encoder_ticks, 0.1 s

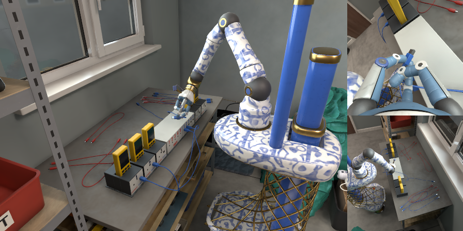R joints 37 36 19 124 54 52 -1, 430 64 906, 9 78 -61, 46 -58 -67, 12, tips 0 -5 143, -18 -10 95, -5 16 146. Torso joints 529. Base. Camera -91 1056 1501, 43 -77 -47, -88 -46 -4
2473,2452,2262,3463,2659,2638,2036,12,0,-5,143,-18,-10,95,-5,16,146,529,0,0,2048

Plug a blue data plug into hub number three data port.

2567,2481,2247,3576,2705,2647,1928,12,0,13,130,-18,-10,95,4,-8,137,529,0,0,2048
